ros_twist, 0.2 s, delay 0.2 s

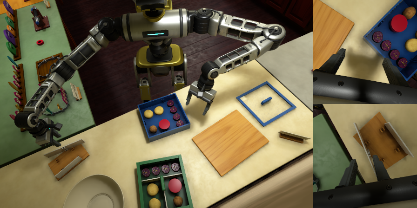R 501 -491 120, 0 6 -100, 97 24 1, 36. L 368 172 125, 29 -24 -93, -63 -77 1, 86. Base. Camera 854 44 940, -54 -7 -84, 1 100 -9

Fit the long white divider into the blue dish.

right_twist: {linear: {x: 0.018, y: -0.035, z: -0.034}, angular: {x: -0.05, y: 0.00, z: 0.16}}
right_gripper: {position: 0.036}
left_twist: {linear: {x: -0.005, y: 0.233, z: 0.015}, angular: {x: -0.03, y: 0.04, z: 0.73}}
left_gripper: {position: 0.086}
cmd_vel: {linear: {x: 0.000, y: 0.000}, angular: {z: 0.00}}
